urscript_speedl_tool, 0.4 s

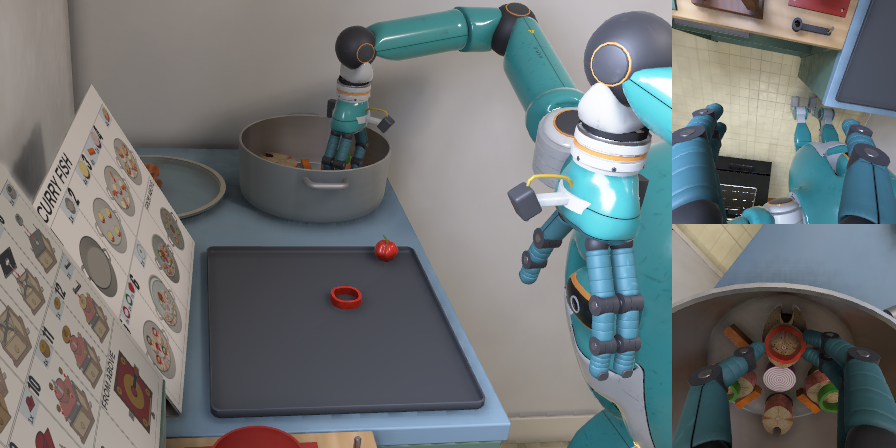R 69 588 1364, 2 100 1, -50 2 -86, 40, tips 0 -29 146, 12 28 146, -12 28 147. L 244 387 625, 0 100 0, -26 0 96, 126, tips 0 75 145, 12 -74 147, -12 -74 147. Base. Camera 651, 4 45 89, 100 -8 0

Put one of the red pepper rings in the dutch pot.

speedl(in_tool([0.000, 0.000, -0.010, 0.00, 0.00, 0.00]), a=5) # right
rq_move(162) # right
set_thumb([0.000, -0.018, 0.003]) # right
set_index([0.000, 0.014, 0.001]) # right
set_middle([0.000, 0.017, 0.002]) # right
speedl(in_tool([0.000, 0.000, 0.000, 0.00, 0.00, 0.00]), a=5) # left
rq_move(0) # left
set_thumb([0.000, 0.000, 0.000]) # left
set_index([0.000, 0.000, 0.000]) # left
set_middle([0.000, 0.000, 0.000]) # left
set_base([0.000, 0.000, 0.000])
